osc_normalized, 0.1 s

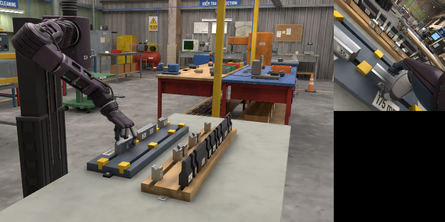R 375 -352 53, 0 -1 -100, 96 -27 0, 39, tips 12 13 105, 20 65 106, 5 65 106, -9 35 50, -19 34 45. Base. Camera 626 -1378 404, -10 97 -22, 99 11 2

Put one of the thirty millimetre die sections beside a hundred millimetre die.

[0.009, 0.005, 0.078, 0.000, 0.000, 0.000, 0.03, 0.000, 0.000, 0.000, 0.000, 0.000, 0.000, 0.006, -0.004, 0.000, 0.000, 0.009, -0.003, 0.000, 0.000, 0.000, 0.000, 0.000, 0.000]
